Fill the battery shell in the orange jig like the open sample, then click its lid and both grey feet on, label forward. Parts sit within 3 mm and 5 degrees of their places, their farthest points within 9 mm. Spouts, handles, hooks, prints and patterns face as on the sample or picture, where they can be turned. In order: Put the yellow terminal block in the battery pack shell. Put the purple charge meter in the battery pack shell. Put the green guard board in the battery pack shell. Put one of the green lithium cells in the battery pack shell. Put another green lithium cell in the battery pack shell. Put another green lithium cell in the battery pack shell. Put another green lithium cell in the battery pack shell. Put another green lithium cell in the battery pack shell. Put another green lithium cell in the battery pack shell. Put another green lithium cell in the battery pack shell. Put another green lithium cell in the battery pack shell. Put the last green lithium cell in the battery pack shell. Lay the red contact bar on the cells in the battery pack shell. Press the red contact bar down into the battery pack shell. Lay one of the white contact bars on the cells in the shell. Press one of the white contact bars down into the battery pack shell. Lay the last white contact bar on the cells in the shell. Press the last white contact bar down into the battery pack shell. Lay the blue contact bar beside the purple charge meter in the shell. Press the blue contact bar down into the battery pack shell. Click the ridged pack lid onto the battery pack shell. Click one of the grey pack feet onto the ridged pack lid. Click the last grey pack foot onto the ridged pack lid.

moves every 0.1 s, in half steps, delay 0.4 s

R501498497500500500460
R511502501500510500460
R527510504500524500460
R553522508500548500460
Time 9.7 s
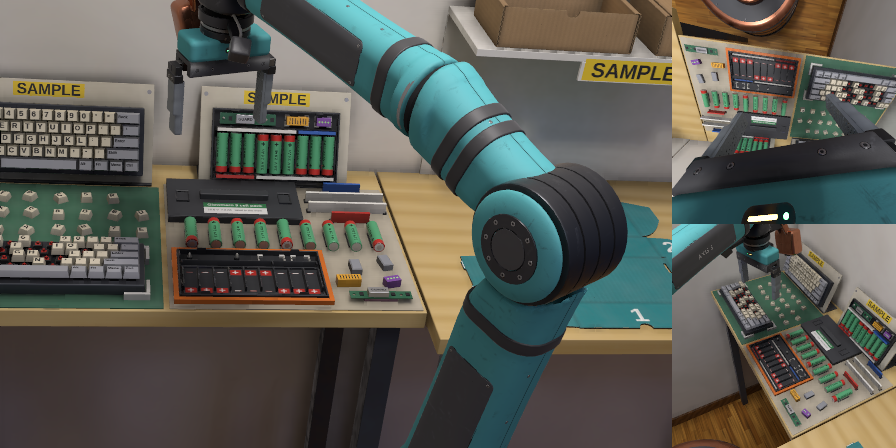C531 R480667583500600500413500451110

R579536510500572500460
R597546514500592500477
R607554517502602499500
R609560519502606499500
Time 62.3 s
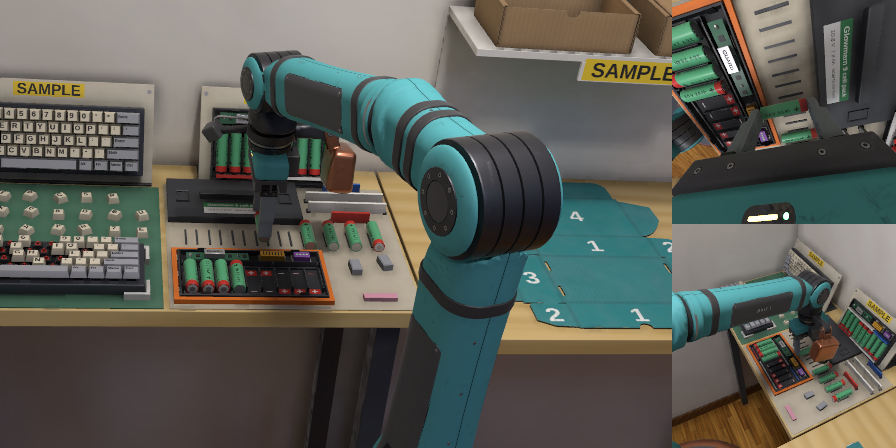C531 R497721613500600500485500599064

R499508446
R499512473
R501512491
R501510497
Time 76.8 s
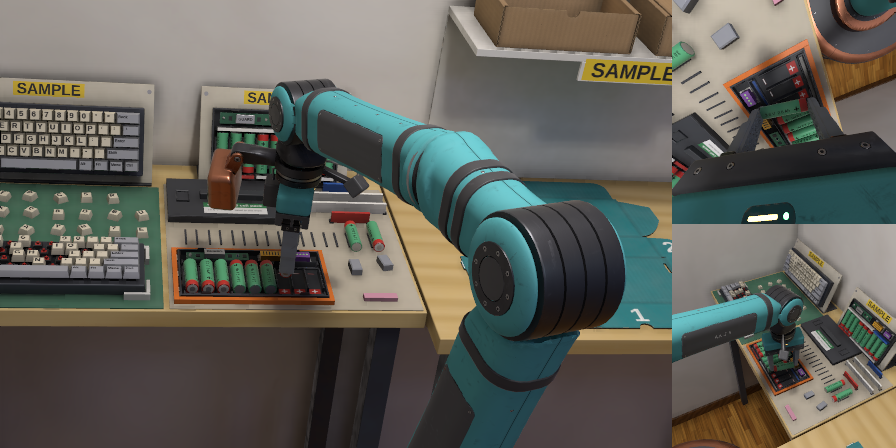C531 R508720590500600500500500400064

R501506497500500500500
R501500497
hold
hold
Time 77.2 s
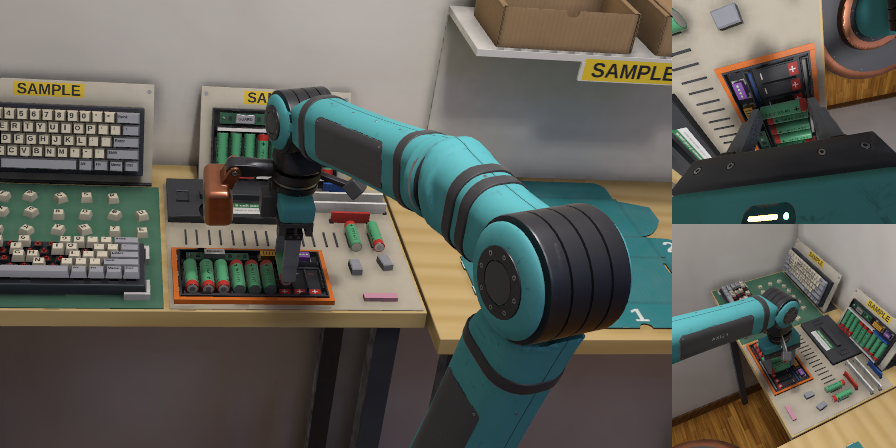C531 R507722588500600500515500401064

R502506499
R504512499
R504516499
R501514497
hold
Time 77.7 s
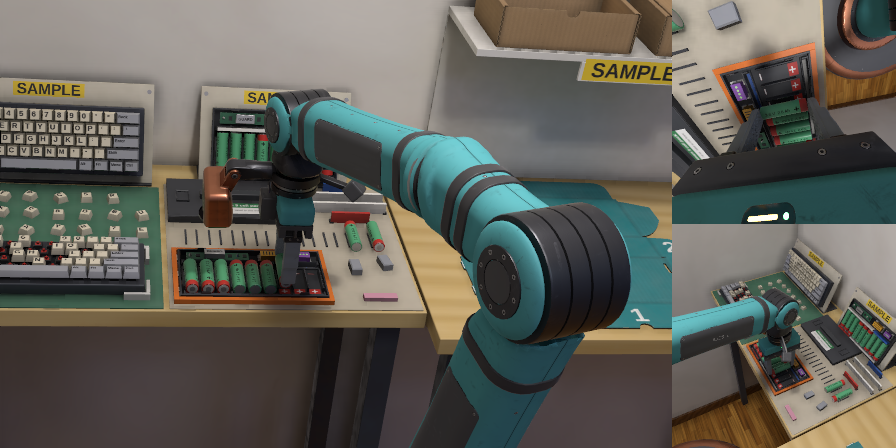C531 R507723588500600500515500401064

hold
hold
R502500499500500500510
R502500499500500500506
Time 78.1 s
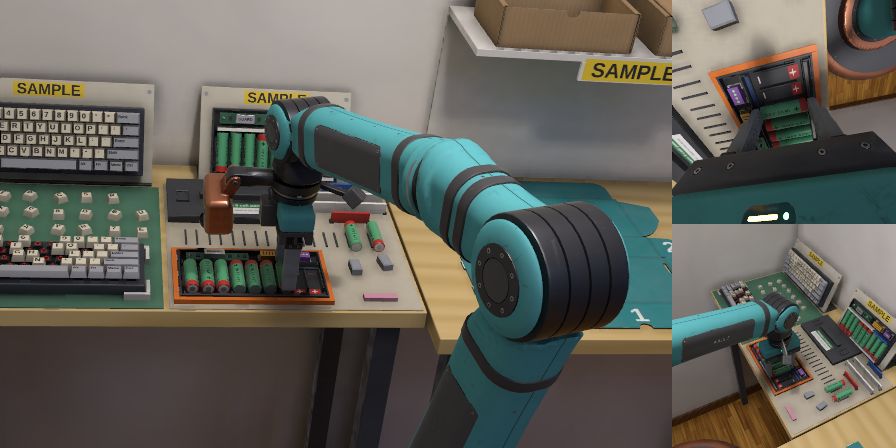C531 R507726588500600500515500401064

hold
hold
R499488498
R499470498
R506462506
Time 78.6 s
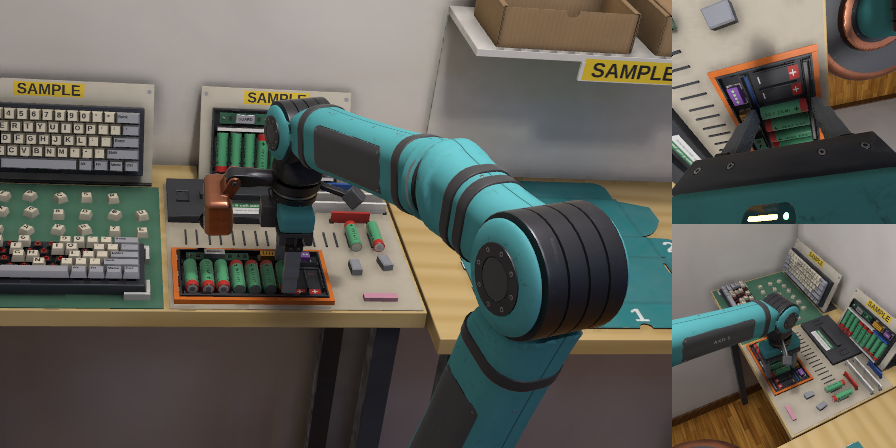C531 R508726588500600500515500401072

R517468520
R533480544
R552486569
R567492587
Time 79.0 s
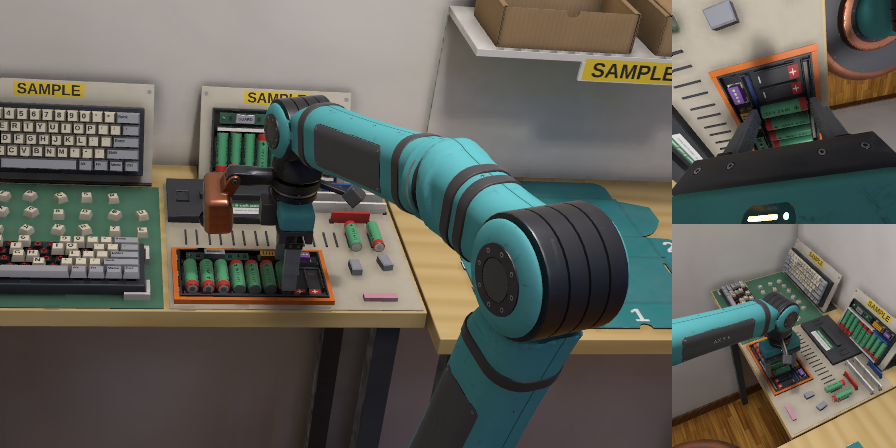C531 R507725588500600500515500401070

R575494600
R577498601
R575500600502498499500
R566506586
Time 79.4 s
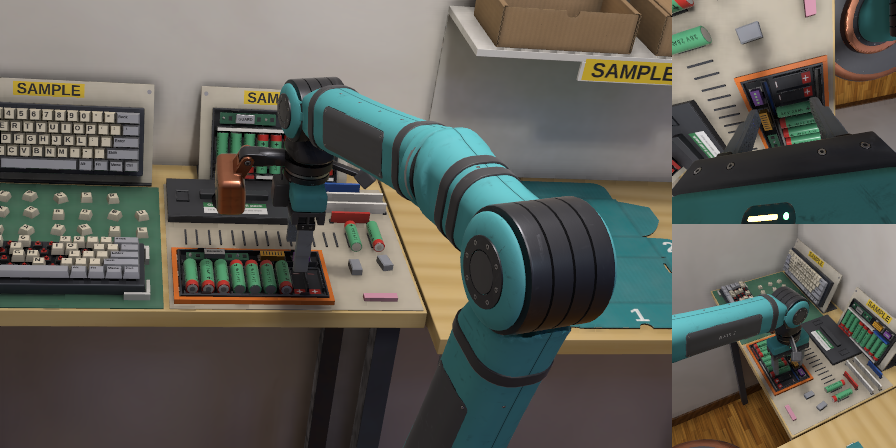C531 R512720595500600500515500401070

R552510567
R533512542
R517512520
R506512504
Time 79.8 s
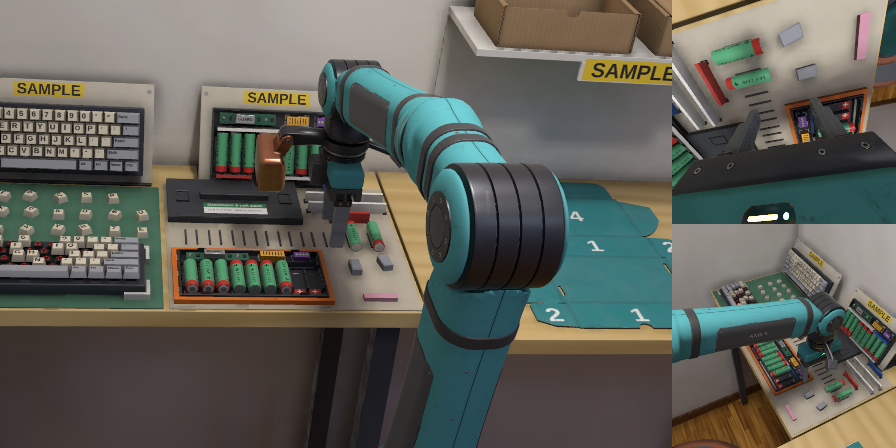C531 R527720615499600500516500401070

R501510497
R499506498
hold
hold
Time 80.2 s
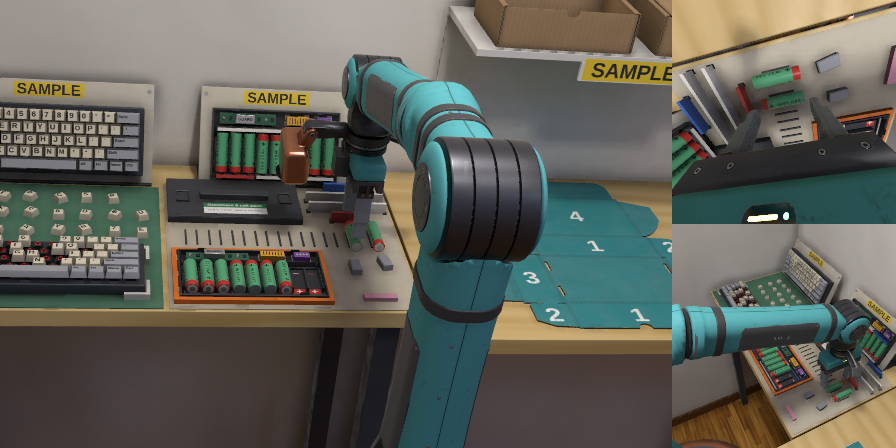C531 R533722623500600500516500401070

hold
R501508497500502500500
R502518499
R502518499
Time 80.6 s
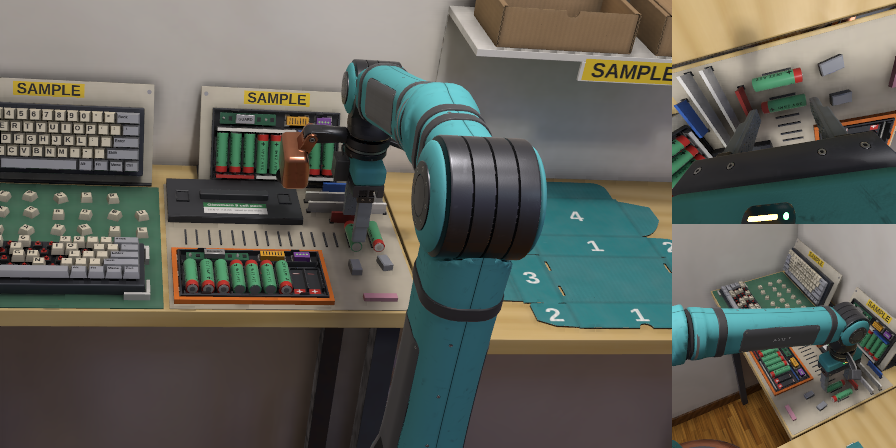C531 R533724623500600500516500401070

hold
hold
hold
R499498498500500500460
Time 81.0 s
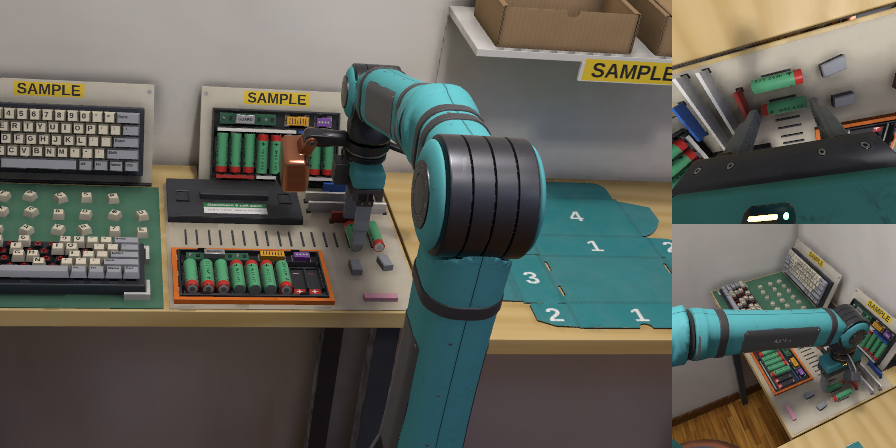C531 R533726623500600500515500401070

R499498498500500500460
R499498498500500500490
R501498497500500500490
R501488497500500500490
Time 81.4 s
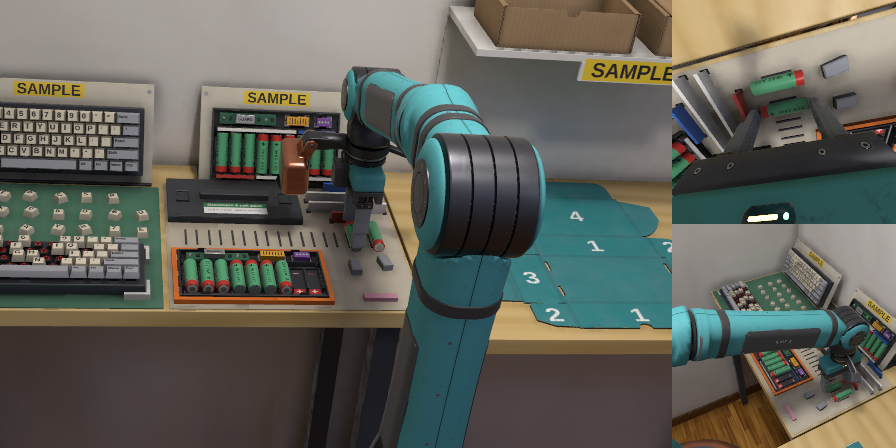C531 R533726623500600500515500401068

R499470498
R499460496502510499500
R494466489502524499500
R489478478500550500500
R482486470501574502500
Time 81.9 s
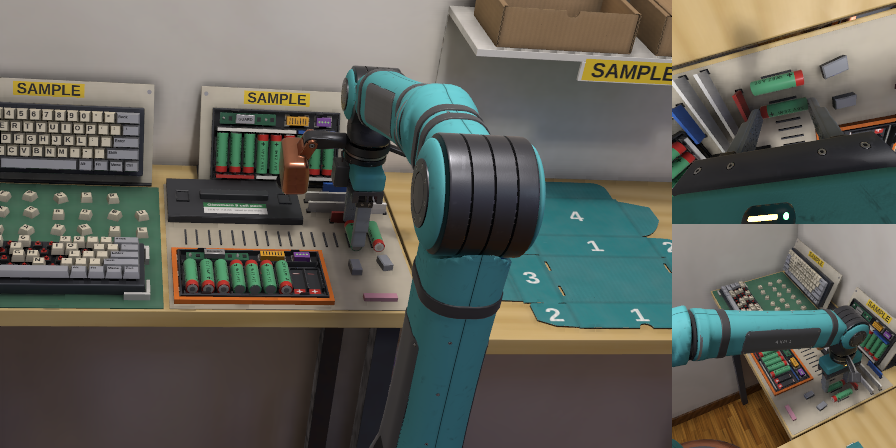C531 R533726623500600500515500401064

R479492463501596502500
R477494457501608502500
R474496454500614500500
R472496454500616500500
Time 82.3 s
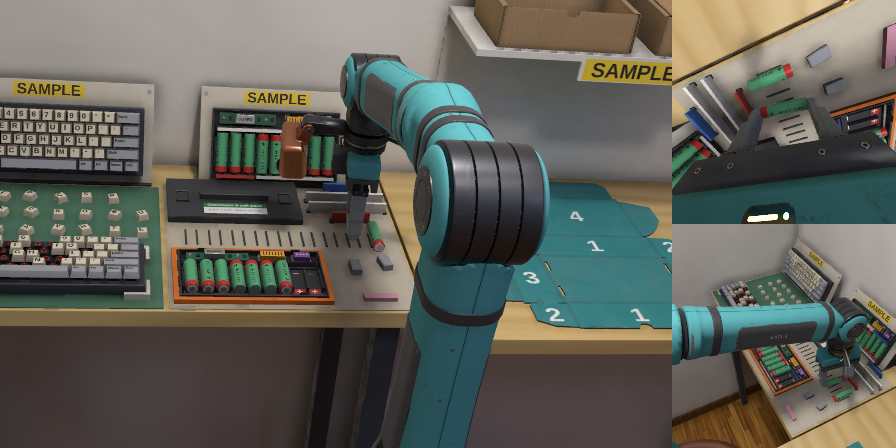C531 R532720621500600500496500400064

R474498454500616500500
R474498454501616502500
R475498456501616502500
R475498456500616500500
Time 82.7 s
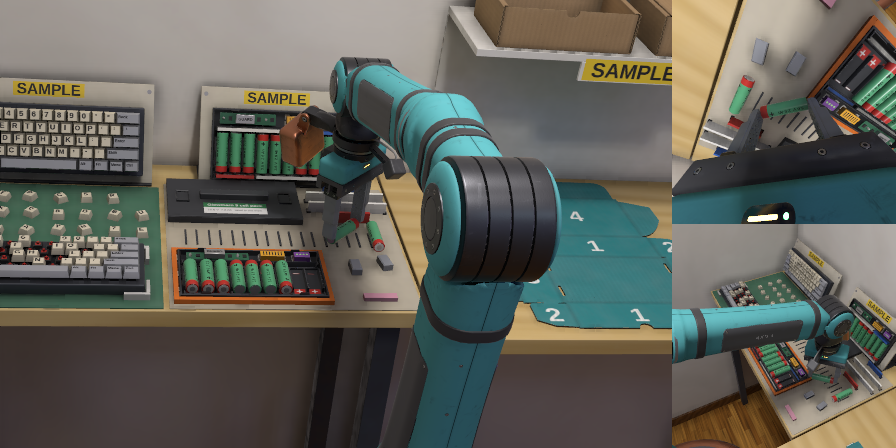C531 R527720614500600500434500424064

R474498454498616501500
R474498454498616501500
R474496454500616500500
R475498456500616500500
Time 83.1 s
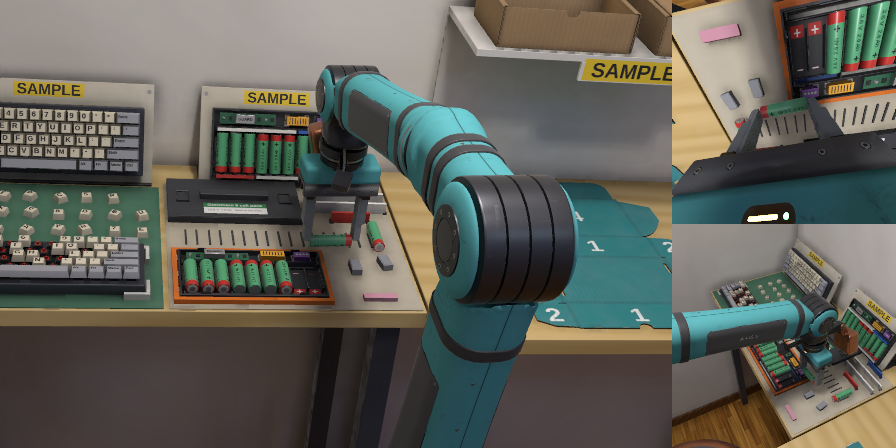C531 R523720606500600501401500487064

R475500456500614500500
R475500458501610502500
R479502463500596500500
R484504471498574501500
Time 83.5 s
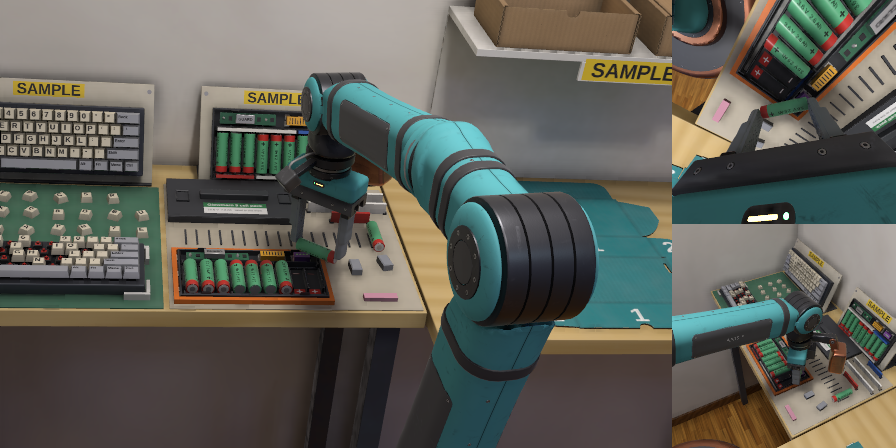C531 R518720598500600500417500556064

R490506482498548501500
R495510491
R499512496
R501510497
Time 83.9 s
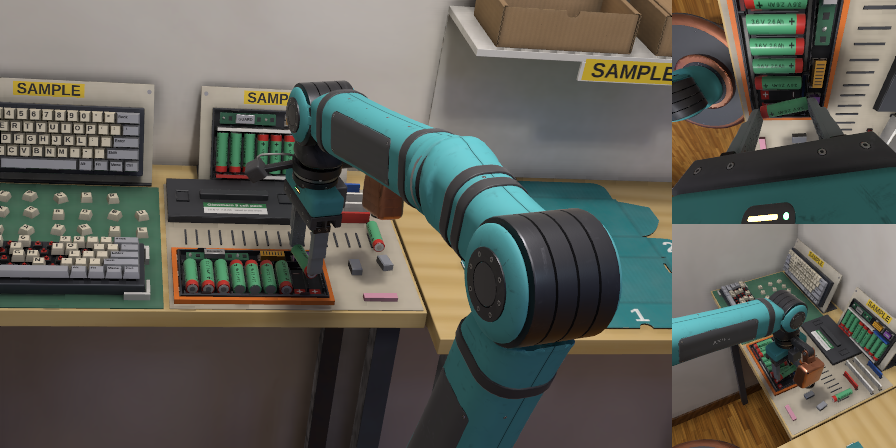C531 R514720590500600501469499595064

R501506497500502500500
hold
hold
hold
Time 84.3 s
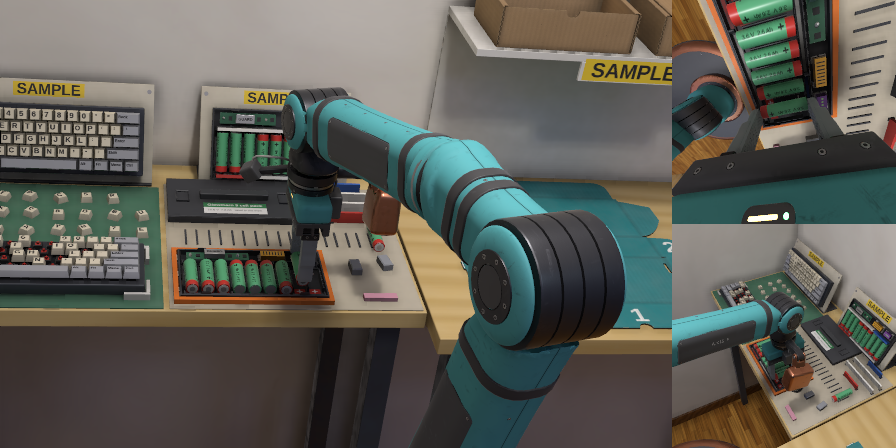C531 R513722589500600500484500599064

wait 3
R500506500
R500512500
R500516500
R501512497
R501506497
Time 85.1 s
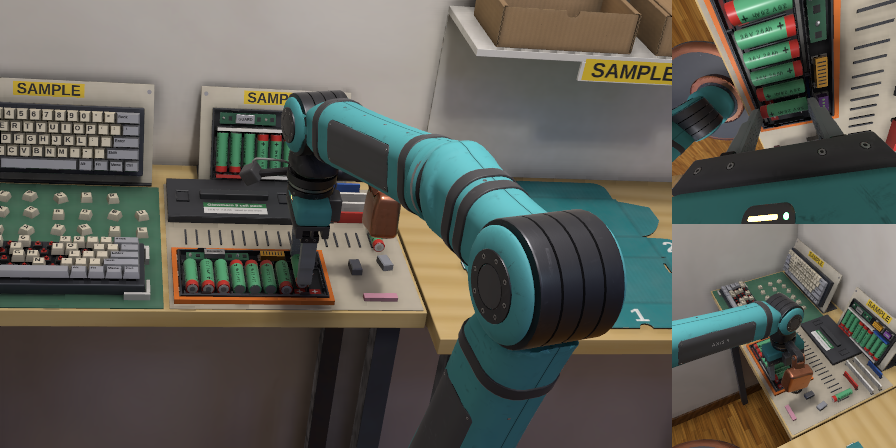C531 R513723589500600500484500599064

hold
hold
R500500500500500500510
R500500500500500500506
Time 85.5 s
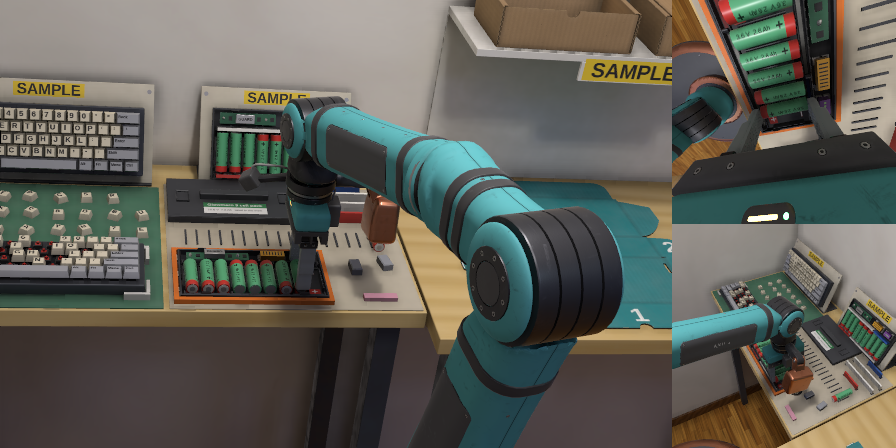C531 R513726589500600500484500599064

hold
hold
R501496497
R501480497
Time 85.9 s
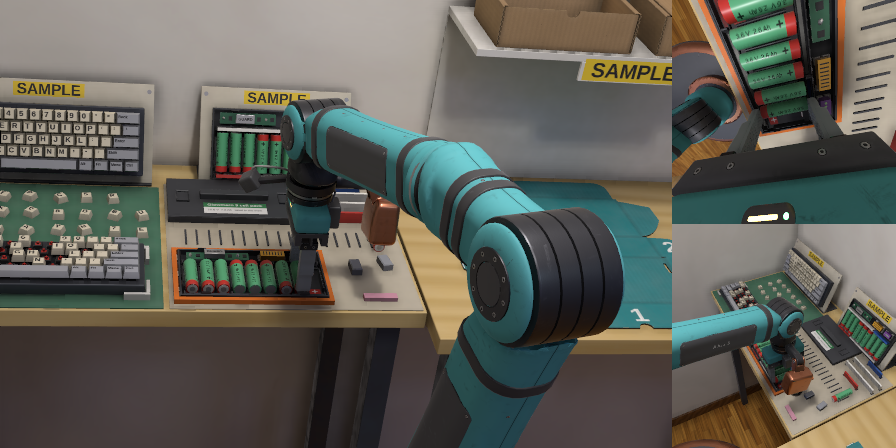C531 R513726589500600500484500599070

R502464499
R510462511
R523474524
R538484546
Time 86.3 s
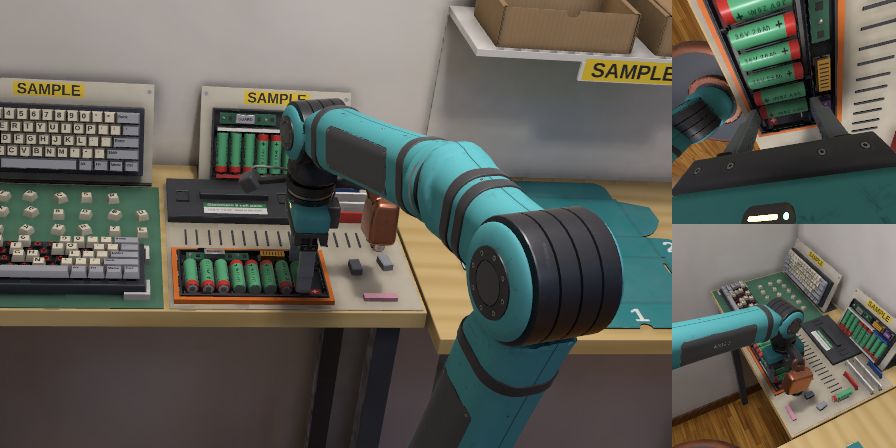C531 R513726589500600500484500599070

R552488561
R564492574
R569496581
R571498582
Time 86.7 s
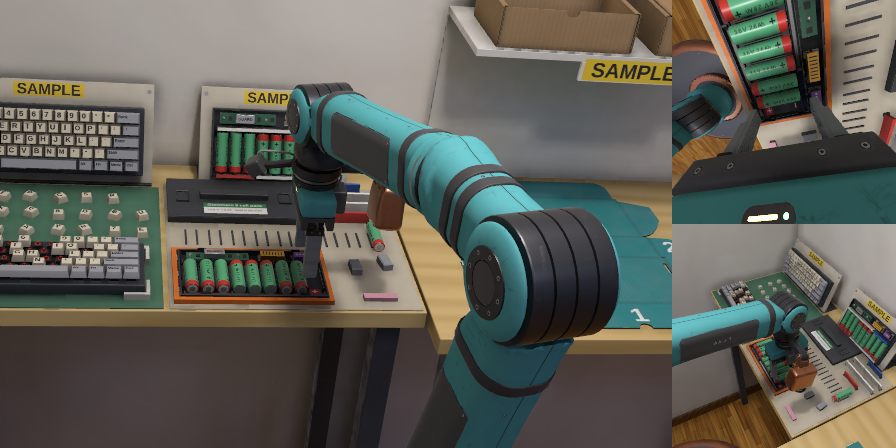C531 R515721592500600500484500599070

R570500584
R569502581
R565504575
R554506560
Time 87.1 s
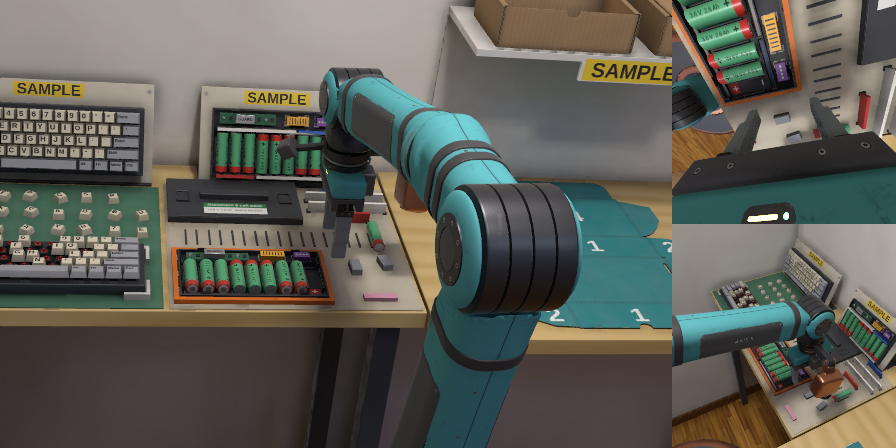C531 R526719605500600499484501599070

R538510544
R520512523
R509514508
R502510499
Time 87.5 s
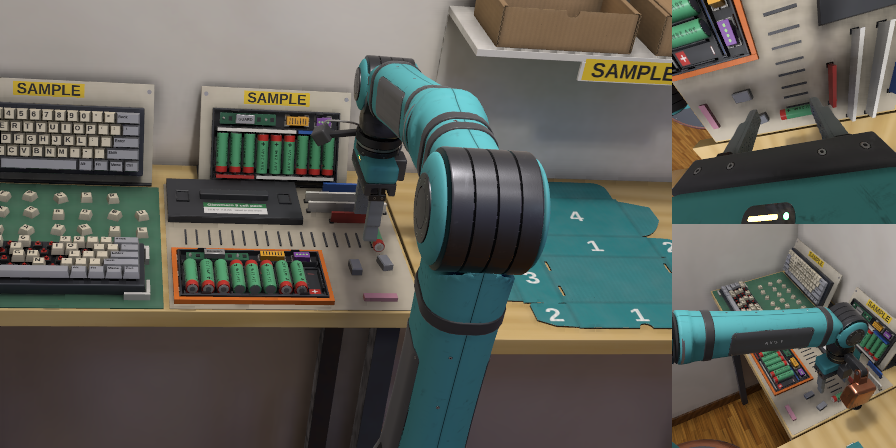C531 R538720620500600499484500599070

R499508498
hold
hold
hold
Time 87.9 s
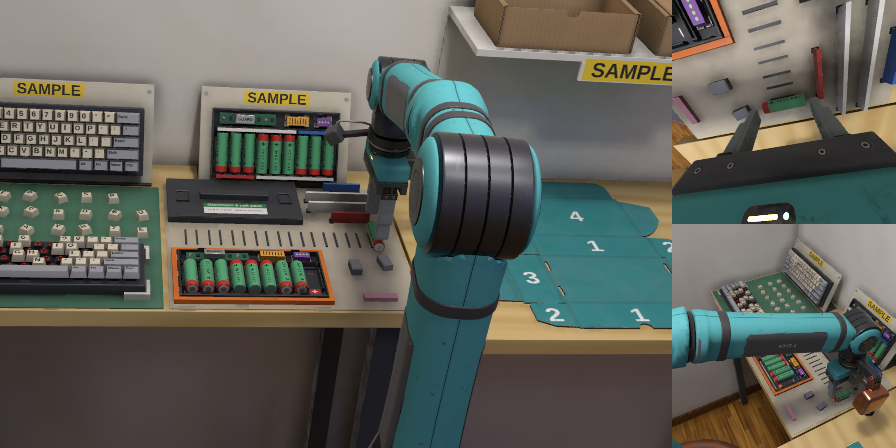C531 R542723624500600500484500599070

R501508497
R499518498
R499518498
hold
hold
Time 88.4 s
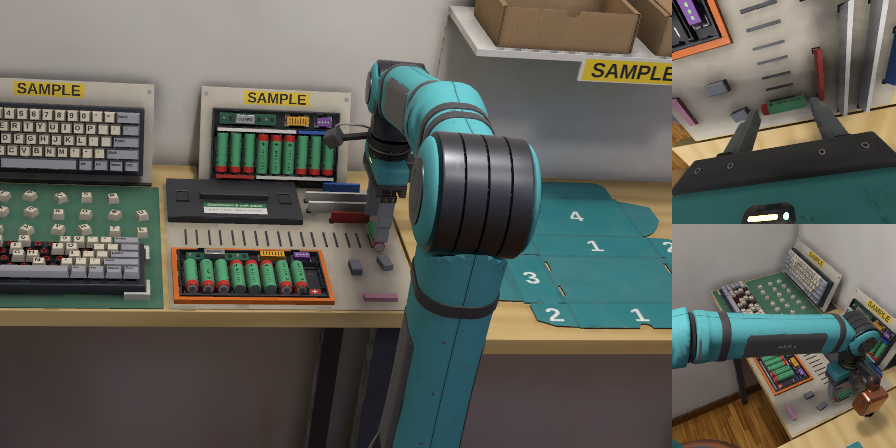C531 R542724624500600500484500599070

hold
R499498498500500500460
R499498498500500500460
R499498498500500500460
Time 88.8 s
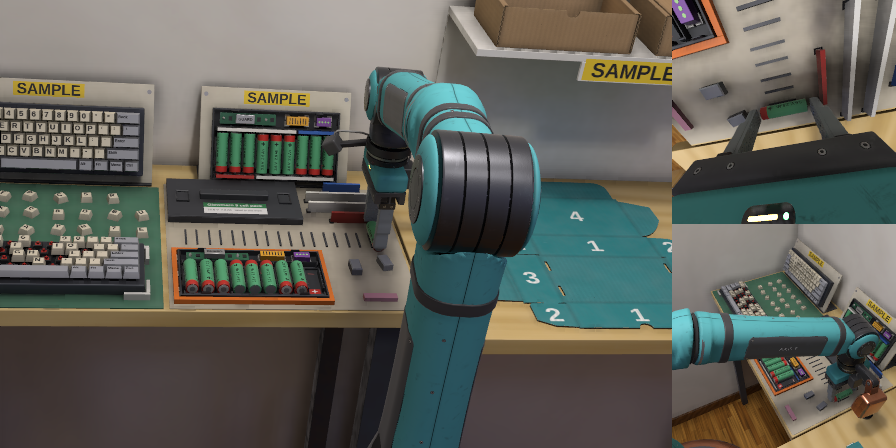C531 R541727624500600500484500599070

R501498497500500500490
R501488497500500500490
R501470497502500499490
R495460491
R484466476
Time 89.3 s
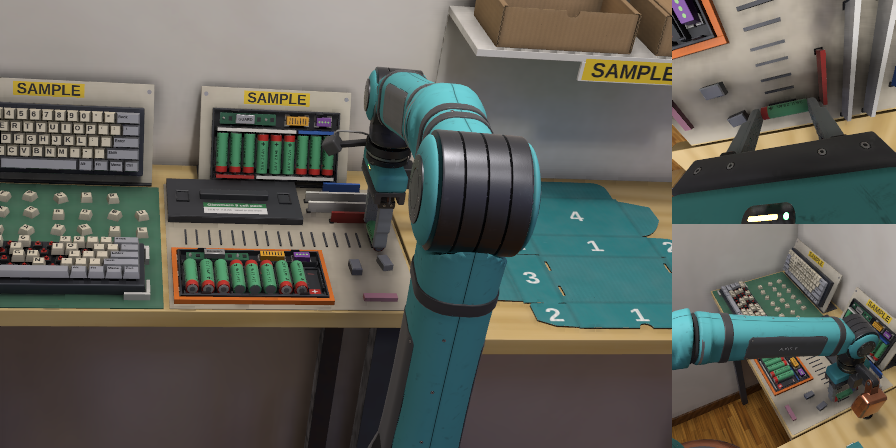C531 R541727624500600500484500599064

R467478452
R451486428
R440490408
R433492398499500503500
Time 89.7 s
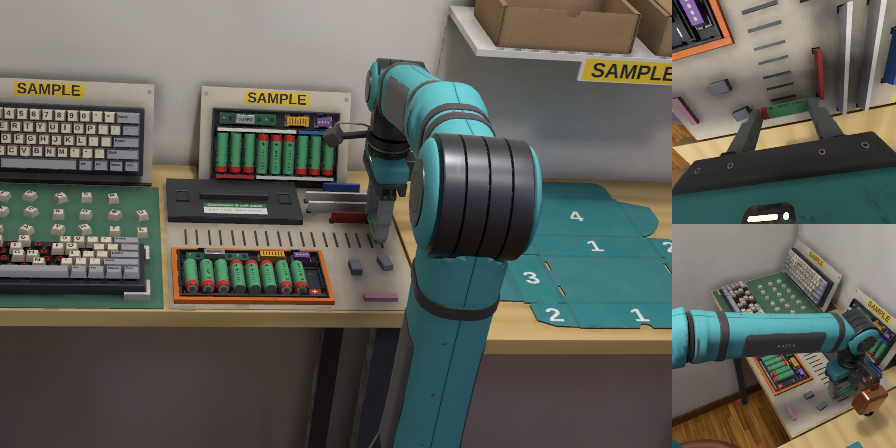C531 R541722624500600500485500599064

R430498397
R431500399
R439502411
R453504429
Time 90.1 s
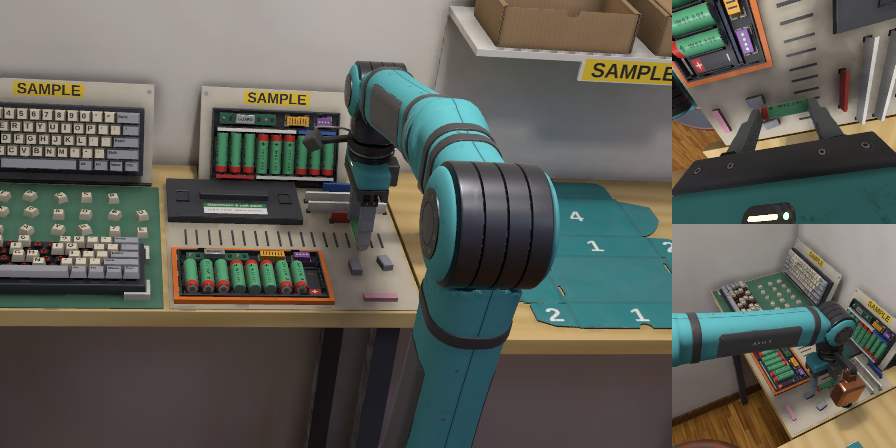C531 R532720611501600501485499599064

R470508455
R486512477
R495512491
R499510498500500500500
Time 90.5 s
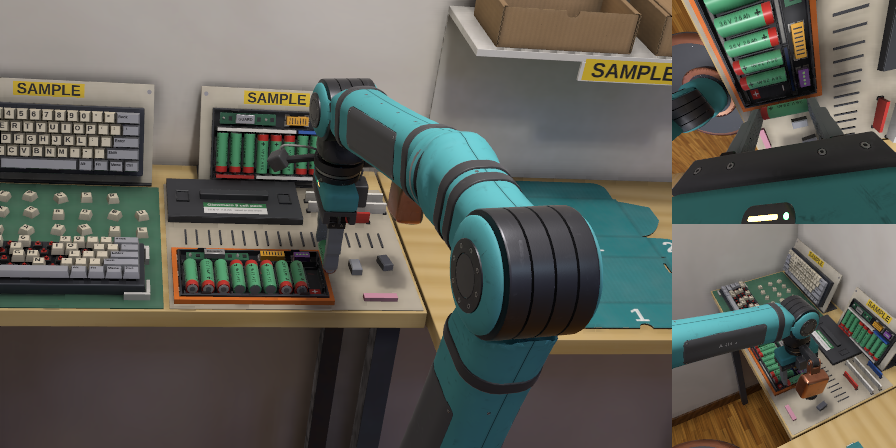C531 R521720594500600500485500599064

R502506499
R502502499
hold
hold
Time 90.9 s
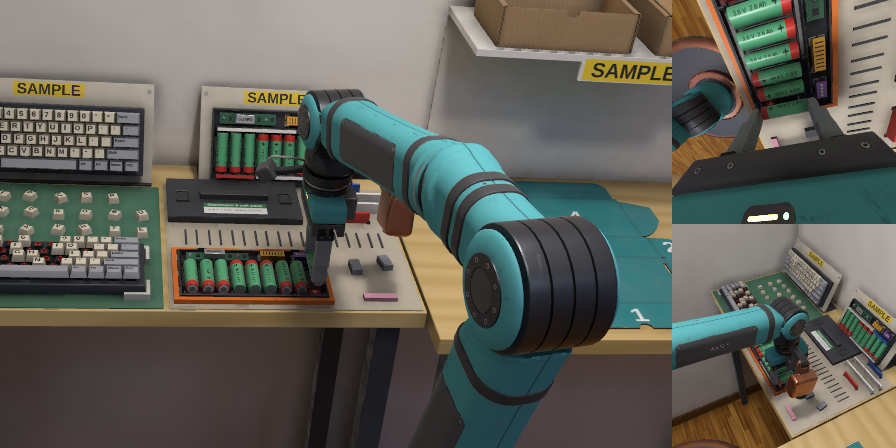C531 R518722590500600500485500599064

R499506498
R499512498
R499516498
R499512498
hold
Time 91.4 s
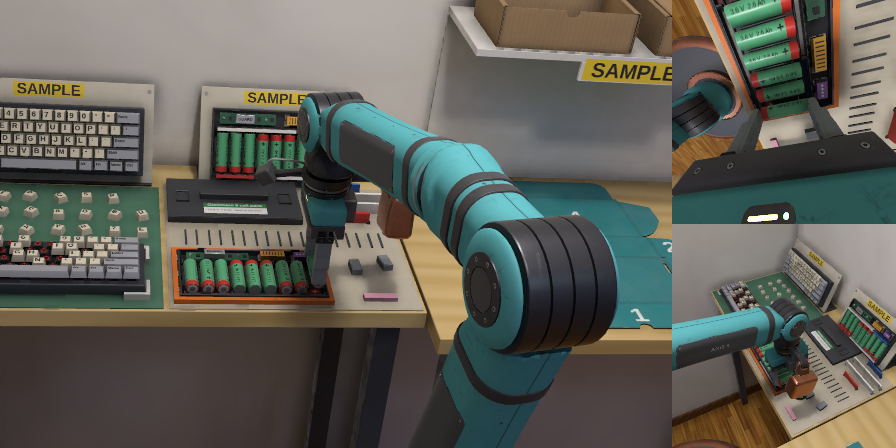C531 R518723590500600500484500599064

hold
hold
R500500500500500500510
R500500500500500500506
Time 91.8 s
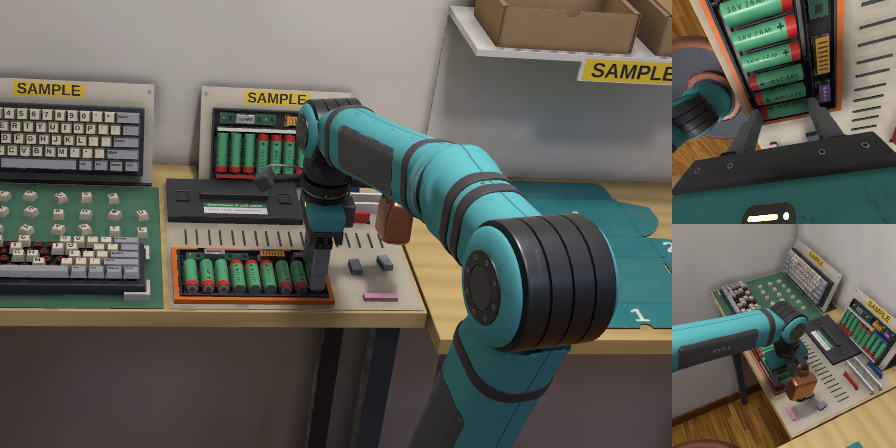C531 R518726590500600500484500599064

hold
R501498497
R501488497
R501470497
